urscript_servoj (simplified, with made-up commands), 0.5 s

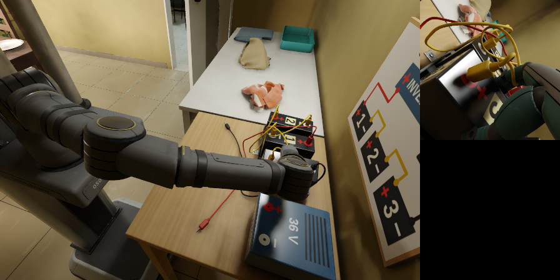R joints 19 87 66 44 -12 57 -98, 631 187 92, 19 30 -93, -3 95 30, 58, tips 14 5 105, 18 76 106, 4 76 105. Torso joints 581. Base. Camera 532 -217 545, -22 67 -71, 95 32 2
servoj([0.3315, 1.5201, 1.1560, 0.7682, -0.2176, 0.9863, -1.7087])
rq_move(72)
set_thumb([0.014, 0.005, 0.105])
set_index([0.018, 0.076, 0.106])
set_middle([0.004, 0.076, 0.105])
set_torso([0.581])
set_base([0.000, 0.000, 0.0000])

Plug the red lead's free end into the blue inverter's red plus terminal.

servoj([0.3728, 1.4528, 1.1208, 0.8859, -0.2402, 0.9028, -1.6487])
rq_move(118)
set_thumb([0.018, 0.060, 0.083])
set_index([0.017, 0.042, 0.099])
set_middle([0.004, 0.050, 0.100])
